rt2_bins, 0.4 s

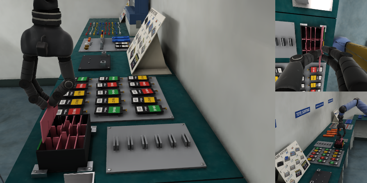R 492 -376 147, -10 2 -99, -98 18 10, 0, tips 0 -10 176, 15 10 178, -15 9 178. Camera 536 -1006 416, 25 89 -39, 96 -27 0

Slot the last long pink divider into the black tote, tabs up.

0 129 127 122 133 124 130 255 128 128 128 128 128 128 128 128 128
